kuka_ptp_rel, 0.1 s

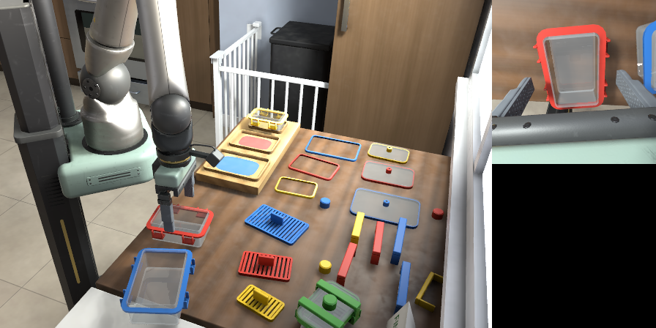R joints 44 19 -34 138 22 28 -62, 123 -323 72, 0 0 -100, -58 -82 0, 110. Torso joints 496. Base. Camera -36 -1087 686, 31 78 -55, 93 -37 1

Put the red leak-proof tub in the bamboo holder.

PTP_REL {A1 1.39, A2 1.25, A3 1.46, A4 0.13, A5 1.57, A6 -1.24, A7 -1.43}
